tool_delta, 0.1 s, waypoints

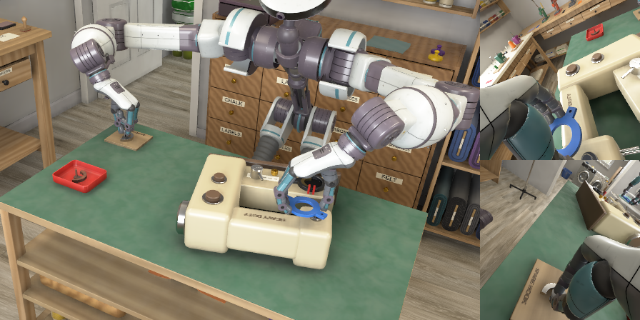R -299 835 1525, 0 100 0, 87 0 -49, 0, tips 21 47 153, 25 68 155, 9 54 84. L 205 707 1004, -1 100 0, 99 1 11, 65, tips 21 -12 153, 34 -97 155, 9 -97 155. Base. Camera 874, 4 52 86, 100 -8 0

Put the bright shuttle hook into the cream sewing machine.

R501500491500500500501t501508497i501491497m500500497 L501500500500500498485t500488500i499506500m500506499 B500500500
